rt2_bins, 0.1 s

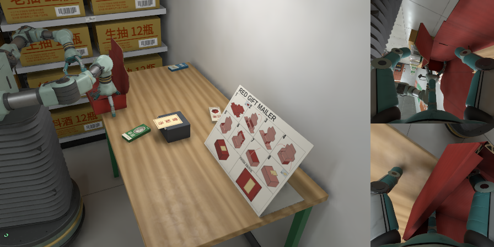R 538 43 17, 0 0 -100, -26 97 0, 128, tips 0 -73 147, 62 36 147, -62 36 147. L 376 297 96, 27 -65 -71, 50 72 -48, 99, tips 0 59 147, 49 -28 147, -49 -28 147. Base. Camera 680 -1291 828, 15 80 -58, 98 -18 0

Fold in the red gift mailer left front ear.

0 128 128 124 128 128 128 9 128 129 127 128 128 128 128 128 128 128 129 119 129 121 121 65 128 128 128 128 128 128 128 128 128 128 128 128
